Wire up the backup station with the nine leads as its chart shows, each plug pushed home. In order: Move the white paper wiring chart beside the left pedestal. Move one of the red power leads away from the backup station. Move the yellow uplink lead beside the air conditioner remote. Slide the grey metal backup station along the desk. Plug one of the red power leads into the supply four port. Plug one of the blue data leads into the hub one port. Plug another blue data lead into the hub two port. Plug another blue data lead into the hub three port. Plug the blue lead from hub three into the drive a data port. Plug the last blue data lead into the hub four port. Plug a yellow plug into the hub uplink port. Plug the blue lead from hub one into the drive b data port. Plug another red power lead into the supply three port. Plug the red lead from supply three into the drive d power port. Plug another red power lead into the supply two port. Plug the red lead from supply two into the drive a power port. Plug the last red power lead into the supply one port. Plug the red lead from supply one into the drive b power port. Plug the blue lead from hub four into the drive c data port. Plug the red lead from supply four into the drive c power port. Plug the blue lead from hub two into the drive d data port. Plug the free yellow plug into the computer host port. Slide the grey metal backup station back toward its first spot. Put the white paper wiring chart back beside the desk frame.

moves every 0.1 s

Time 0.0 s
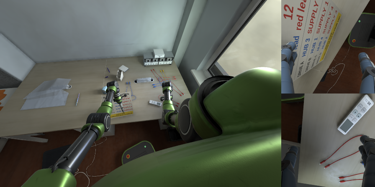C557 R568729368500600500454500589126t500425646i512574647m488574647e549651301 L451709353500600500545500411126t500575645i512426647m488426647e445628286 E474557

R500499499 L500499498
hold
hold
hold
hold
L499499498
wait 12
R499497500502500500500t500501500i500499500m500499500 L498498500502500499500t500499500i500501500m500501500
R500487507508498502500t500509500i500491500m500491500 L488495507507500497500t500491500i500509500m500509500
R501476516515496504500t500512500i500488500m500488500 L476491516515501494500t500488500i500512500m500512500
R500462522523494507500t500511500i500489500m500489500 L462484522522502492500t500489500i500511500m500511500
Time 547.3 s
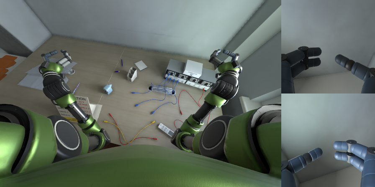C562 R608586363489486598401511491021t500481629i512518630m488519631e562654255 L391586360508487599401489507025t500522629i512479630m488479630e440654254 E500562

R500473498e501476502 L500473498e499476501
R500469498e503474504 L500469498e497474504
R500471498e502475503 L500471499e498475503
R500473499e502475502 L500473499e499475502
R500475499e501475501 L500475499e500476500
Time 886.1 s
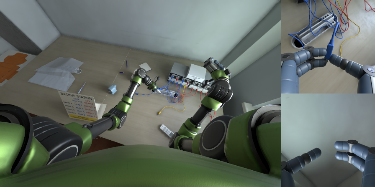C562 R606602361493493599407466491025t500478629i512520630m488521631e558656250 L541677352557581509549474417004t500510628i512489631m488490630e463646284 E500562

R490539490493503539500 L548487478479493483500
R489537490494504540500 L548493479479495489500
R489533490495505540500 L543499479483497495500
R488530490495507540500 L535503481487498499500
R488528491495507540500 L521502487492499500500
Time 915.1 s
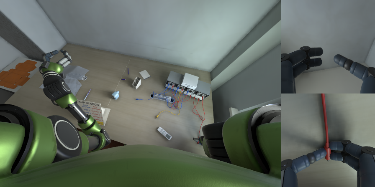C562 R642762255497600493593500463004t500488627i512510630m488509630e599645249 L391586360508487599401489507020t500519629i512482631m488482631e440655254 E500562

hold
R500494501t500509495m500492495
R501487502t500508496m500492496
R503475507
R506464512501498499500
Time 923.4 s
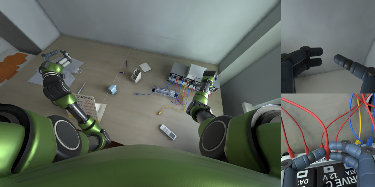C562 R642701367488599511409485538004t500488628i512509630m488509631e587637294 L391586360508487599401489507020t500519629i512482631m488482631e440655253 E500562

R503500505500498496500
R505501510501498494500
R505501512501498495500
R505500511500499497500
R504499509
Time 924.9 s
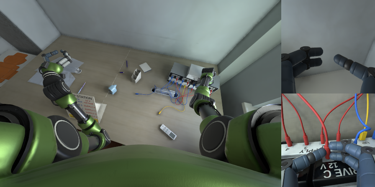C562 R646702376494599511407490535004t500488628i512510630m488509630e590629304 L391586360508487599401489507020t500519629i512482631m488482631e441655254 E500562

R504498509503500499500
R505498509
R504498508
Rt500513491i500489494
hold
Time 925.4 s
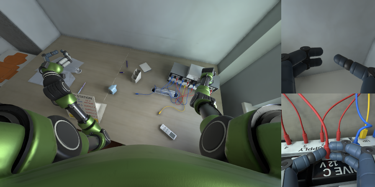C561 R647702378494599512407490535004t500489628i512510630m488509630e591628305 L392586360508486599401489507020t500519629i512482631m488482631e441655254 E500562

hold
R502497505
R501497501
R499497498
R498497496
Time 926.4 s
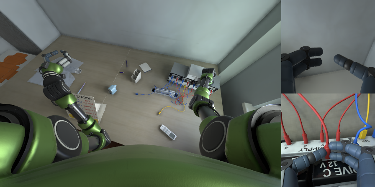C562 R646702376494599513407490535004t500489628i512510630m488509630e589631301 L392587360509487599401491508021t500520629i512482631m488482631e440655252 E500562

R497495493t500499500i500501500m500501500 L527540506491509476500
R495491488t500498500i500502500m500502500 L533548507489511471500
R492484483t500496500i500503500m500504500 L539554506487511468500
R490475482501500499500t500493500i500508500m500508500 L543558506485511466500
R489462483503500498500t500495501 L545559505482510465500
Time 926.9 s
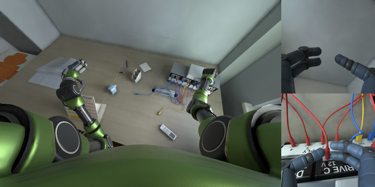C562 R644698372495599513407490535009t500486628i512512630m488512631e586636296 L406606363519496598407531520025t500521629i512479631m488480631e446656245 E500562

R488451486506499497500i500505500 L546560504480509465500
R485440490512497496500t500498501m500503500 L547559502479507467500
R481433492518495494500t500499501 L547560501478506468500
R479429492525493493500t500499501 L547559500476504470500
R477428490529491492500 L546559500474502471500
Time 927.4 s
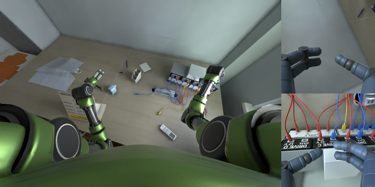C562 R637670367501594535405491528020t500481629i512518630m488519631e578645283 L430637365533513593443582508025t500521629i512479631m488480631e448655240 E500562

R477428490532490492500 L546559499473501473500
R477427491533488492500 L546559499472499476500
R477427494535488492500 L547560499470498479500
R477427497536488491500 L547559500469497482500
R477427499536489491500 L547559501468495485500
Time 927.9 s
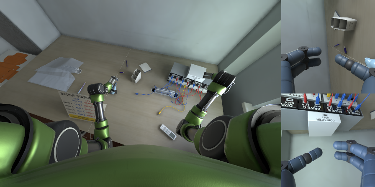C562 R628641365502568573401493510021t500481629i512518630m488519631e570652267 L450662366540536585475593472025t500521629i512479631m488480631e446656245 E500562

R476427500536490492500 L546559501467494488500
R476427500536492493500 L547558501467492493500
R475429499535493493500 L549556502467491497500
R474432496534493494500 L549552502468490501500
R474437494532493495500 L548547502470490505500
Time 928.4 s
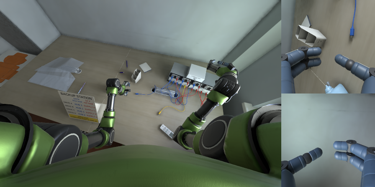C562 R617607365497522598400505495021t500481629i512518630m488519631e564655258 L472689367537568563494570428025t500521629i512479631m488480631e447654261 E500562

R476445493528494497500 L544538501474491507500
R480456492523495498500 L538529500479492508500
R486472494515496498500 L524516499487495506500
R493486496 L511506499
hold
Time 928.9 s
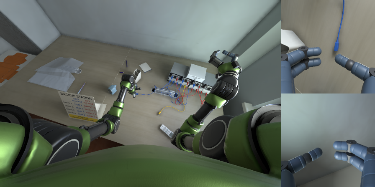C562 R608587363489488599401511490021t500481629i512518630m488519631e561655254 L488704366523588541499542409025t500521629i512479631m488480631e453650276 E500562

R499498498501500500500
hold
hold
hold
hold
R499497499 L499497499
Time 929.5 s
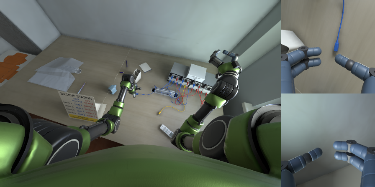C562 R608586363489487598401512490021t500481629i512518630m488519631e562655254 L488704367523589540499541409025t500521629i512479631m488480631e454650277 E500562

R499490499e500491501 L499491499e500491500
R499482499e500482500 L499482499e500482500
R499476498e499476499 L500477499e500475501
R499479498e499478499 L500479499e500477501
R499485498e500485500 L500486499e500485501
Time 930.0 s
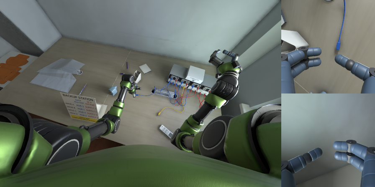C562 R608586363489486598401512490021t500481629i512518630m488519631e562655254 L488704367523589540499541409025t500521629i512479631m488480631e454650276 E500562

L499493499
hold
hold
hold
hold
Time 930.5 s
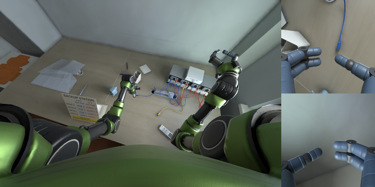C562 R608586363489487598401512490021t500481629i512518630m488519631e561655254 L488704367523589540499541409025t500521629i512479631m488480631e454650276 E500562

L499516502491500503500
L499532505482500505500
L499539507478500506500
L498534505480500506500
L498521502487500504500
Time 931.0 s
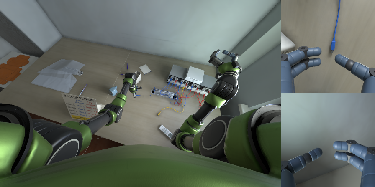C562 R608586363489487598401512490021t500481629i512518630m488519631e561655254 L488717368517597519497519402025t500521629i512479631m488480631e458642293 E500562

hold
hold
hold
hold
L499511499
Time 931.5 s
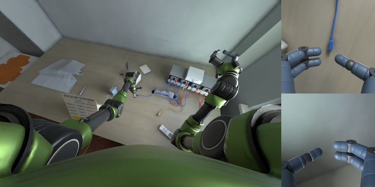C562 R608586363489486598401512490021t500481629i512518630m488519631e561655255 L487719368516598513497514401025t500521629i512479631m488480631e459639298 E500562

L499522499
L499528499
L499526499501501499500
L499522498
L499517498
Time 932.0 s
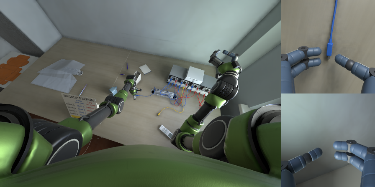C562 R608586363489487598401512490021t500481629i512518630m488519631e561655254 L487729368516598513497514401025t500521629i512479631m488480631e460635302 E500562

L499513498500500500500
L499509499
L499505499
hold
hold
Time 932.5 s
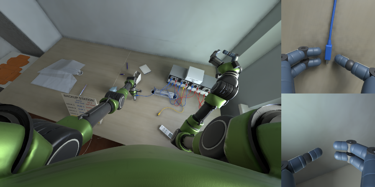C562 R608586363489486598401512490021t500481629i512518630m488519631e561655254 L487734368516598513496514401024t500521629i512479631m488480631e461631307 E500562

L499500498t500501501
hold
Lt500502501
Lt500497501i500504500m500505500
Lt500496501i500505500
Li500505500m500505500
Lt500496501i500505500m500505500
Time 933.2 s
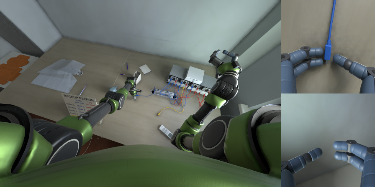C562 R608586363489486598401512490021t500481629i512518630m488519631e561655254 L487734368516598513496514401017t500517629i512483631m488484631e461631307 E500562

Lt500496501i500505500m500505500
Lt500495501i500505500m500505500
Lt500495500i500505500m500505500
Lt500501500i500500499m500505500
Lt500499499i500502499m500501499
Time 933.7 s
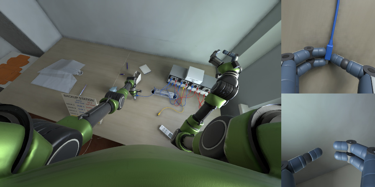C562 R608586363489486598401512490021t500481629i512518630m488519631e561655254 L487734368516598513496514401006t500512630i512488631m488490631e461631307 E500562

Lt500496498i500503498m500502498
Lt500494497i500505498m500503498
Lt500493496i500506497m500504497
Lt500494497
hold
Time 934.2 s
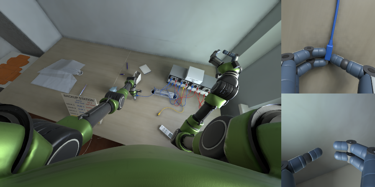C562 R608586363489487598401512490021t500481629i512518630m488519631e561655254 L487735368516598513496514401005t500511629i512488631m488490630e461631307 E500562

Lm500504498
hold
hold
L501493500500498500500t500492495i500507496m500506497
L503486500500496500500t500490494i500509496m500507496
L507478500500492500500m500508496
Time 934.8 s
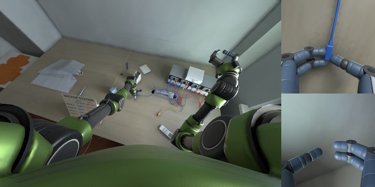C562 R608586362489487598401512490021t500481629i512518630m488519631e561655254 L488732368516598514500514401004t500511628i512489630m488490630e461633305 E500562

L510471500500487500500
L515464501501482500500
L518460500500479500500
L520458500500479500500
L521458500500480499500
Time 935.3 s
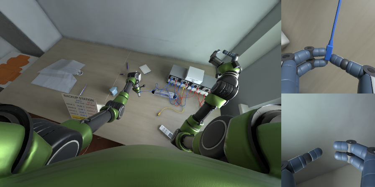C562 R608586363489486598401512490021t500481629i512518630m488519631e561655254 L495715369510598518528515405004t500511628i512489631m488491630e460640295 E500562

L521458501500483499500
L521459501500485499500
L521458502500486500500
L521459502500486500500
L521460501500487500500
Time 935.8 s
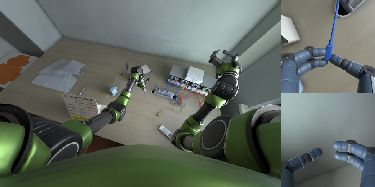C562 R608586363489486598401512490021t500481629i512518630m488519631e561655254 L504698370507598520548515413004t500511628i512489631m488491630e463641293 E500562

L519463501500488499500
L517467500500489499500
L514473500500491499500
L508483500
L503492500500498500500
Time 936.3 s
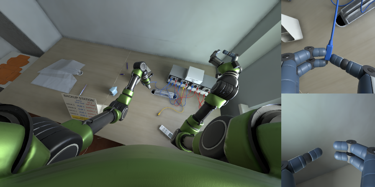C562 R608586363489486598401512490021t500481629i512518630m488519631e561655254 L511685371504598521561514422004t500511628i512489631m488491630e466640294 E500562

hold
hold
hold
hold
R493512500497498508500t500498500i500503500m500502500 L498500496498495496500
R485526501494496516500 L497502494496489492500
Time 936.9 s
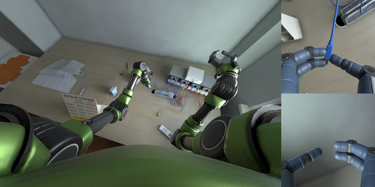C562 R607589363488488599401506489023t500480629i512519630m488519631e561655254 L511685370505598519564512424004t500511628i512489631m488491630e465640294 E500562

R477540501491495525500 L496502491494485487500
R472546499489494530500 L496500490493483483500
R470550497488495534500 L498498489493481479500
R468551496487496537500 L500498488494480477500t500491495i500509495
R468550494487498538500 L500500487495480477500
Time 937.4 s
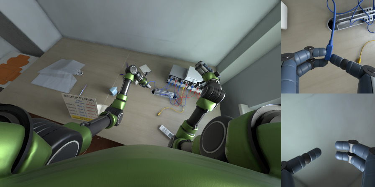C562 R596608363485497599409461485025t500479630i512521630m488521631e555656245 L512685367526596514581487443004t500511628i512489631m488491630e458645286 E500562

R468548493486500538500 L499501487495481478500
R469545492486501538500 L498503488495482482500
R470542491486503539500 L498503489496485486500
R471538492486505539500 L498503493497490491500
R471535493486506538500
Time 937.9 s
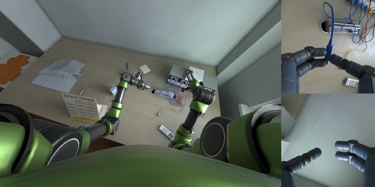C562 R581631359487510599454411503025t500479630i512521630m488521631e552655238 L512686362546587517586461467004t500511628i512489631m488491630e452651274 E500562

R473532495486507537500
R473530496485508537500
R474528498485509537500 L500499499
R473525500484509537500
R473523503484509537500
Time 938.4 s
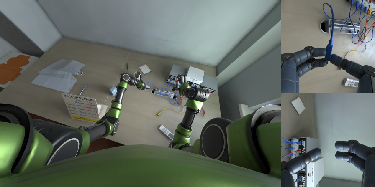C562 R569645359490527596512405528025t500479630i512521630m488521631e553655238 L512686362547587518586460467004t500511628i512489631m488491630e452651274 E500562

R473522505483509536500
R473521507482509535500
R473520509481509535500
R472519511479508535500
R472519512478508534500
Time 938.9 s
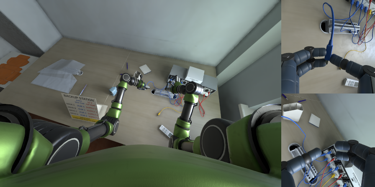C562 R558654362484545588559433545025t500479630i512521630m488521631e556656247 L512686362547587518586460467004t500511628i512489631m488491630e452651274 E500562

R471518512477507533500
R471518510476507533500
R472517509475506532500
R472517507474506531500
R472517506473505530500
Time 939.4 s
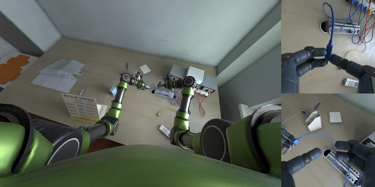C562 R543664367463565566586497551025t500479630i512521630m488521631e559655258 L512686362547587518586460467004t500511628i512489631m488491630e452651274 E500562

R472517504472505530500
R473516502471504529500
R475516499470504528500
R476515497470503527500
R477515495469503526500
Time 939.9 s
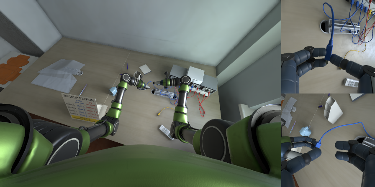C562 R531672366436567537577555533025t500479629i512521630m488521631e561653267 L512686362547587518586460467004t500511628i512489631m488491630e452651273 E500562

R479514494470503524500
R482514494471503522500
R485512494475503519500
R488509494479502516500
R492505495487501510500
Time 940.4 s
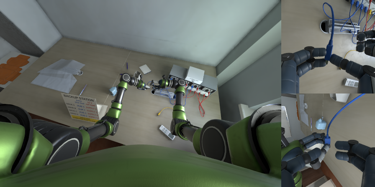C562 R523677363418555514556583501025t500479629i512521630m488521631e561652271 L512686362547587518586460467004t500511628i512489631m488491630e452651273 E500562

hold
hold
Li500510494
hold
hold
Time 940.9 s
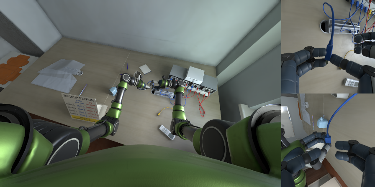C562 R523677363417554513554584498025t500479630i512521630m488521631e561652272 L512686362547587517586460467004t500511628i512489630m488491630e452651273 E500562

hold
R491505500502503500500
R482510501503506501500
R478513502504506501500
R479512502503505500500
R483510502502503500500
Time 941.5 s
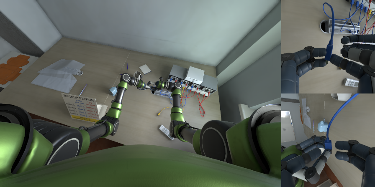C562 R516681364417552520553585498025t500479629i512521630m488521631e559653268 L512686362547587518586460467004t500511628i512489630m488491630e452651273 E500562

R486508501
R490506501
R492505501
hold
hold
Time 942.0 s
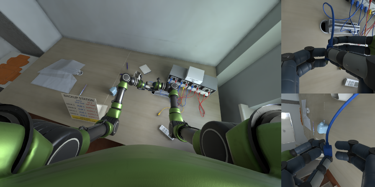C562 R511684365417552521553585498025t500479630i512521630m488521631e558653269 L512686362547587517586460467004t500511628i512489630m488491630e452651273 E500562

R499499499
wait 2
Rt500505500i500495500m500495500
hold
Rt500505500m500495500
Rt500505500i500495500m500495500
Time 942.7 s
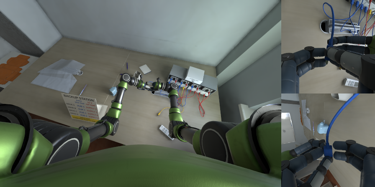C562 R511684365417552521553585498016t500483629i512517630m488516631e558653269 L512686362547587517586460467004t500511628i512489630m488491630e452651273 E500562

Rt500505500i500495500m500495500
Rt500500499i500495500m500499500
Rt500501499i500500499m500499499
Rt500504498i500499499m500497498
Rt500507496i500498498m500495497
